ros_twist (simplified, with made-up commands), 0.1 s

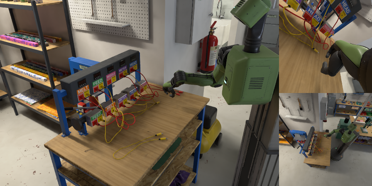R 351 -406 99, -14 -21 -97, 61 -78 8, 9, tips 17 30 106, 18 64 108, 6 44 74, -10 40 66. Base. Camera 494 965 855, 4 -88 -47, -100 -2 -3

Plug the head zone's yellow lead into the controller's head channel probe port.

twist: {linear: {x: 0.009, y: -0.024, z: -0.066}, angular: {x: 0.01, y: 0.12, z: 0.09}}
gripper: {position: 0.010}
thumb: {thumb_x: 0.000, thumb_y: 0.000, thumb_z: 0.000}
index: {index_x: 0.000, index_y: 0.000, index_z: 0.000}
middle: {middle_x: 0.000, middle_y: 0.000, middle_z: 0.000}
ring: {ring_x: 0.000, ring_y: 0.000, ring_z: 0.000}
cmd_vel: {linear: {x: 0.000, y: 0.000}, angular: {z: 0.00}}
